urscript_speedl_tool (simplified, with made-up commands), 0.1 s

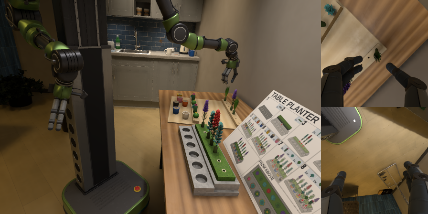R -366 334 584, -18 93 -31, 41 -22 -89, 126, tips 0 -75 146, 12 74 147, -12 74 147. L 480 282 1159, -1 100 0, 85 1 53, 53, tips 0 35 145, 12 -35 146, -12 -35 146. Base. Camera 453, 3 40 92, 100 -6 0

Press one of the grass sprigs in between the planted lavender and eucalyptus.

right: speedl(in_tool([0.000, 0.000, 0.000, 0.00, 0.00, 0.00]), a=5)
right: rq_move(0)
right: set_thumb([0.000, 0.000, 0.000])
right: set_index([0.000, 0.000, 0.000])
right: set_middle([0.000, 0.000, 0.000])
left: speedl(in_tool([-0.006, 0.002, -0.004, 0.00, 0.00, 0.00]), a=5)
left: rq_move(147)
left: set_thumb([0.000, 0.000, 0.000])
left: set_index([0.000, 0.000, 0.000])
left: set_middle([0.000, 0.000, 0.000])
set_base([0.000, 0.000, 0.00])
